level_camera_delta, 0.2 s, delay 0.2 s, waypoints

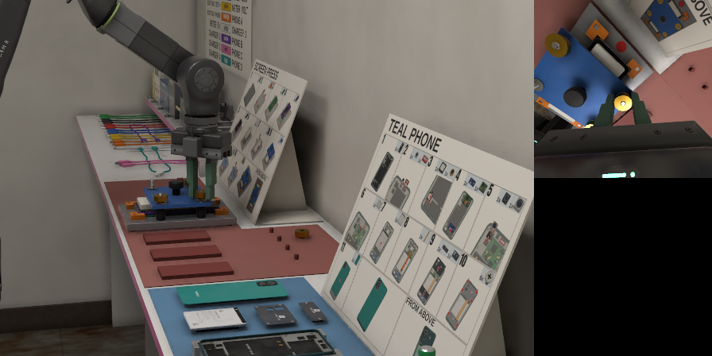R -121 429 1684, 0 100 0, 90 0 -43, 27. Base. Camera 498, 0 23 97, 100 -1 0

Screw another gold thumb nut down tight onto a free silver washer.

R498499498500577501473 B500501500
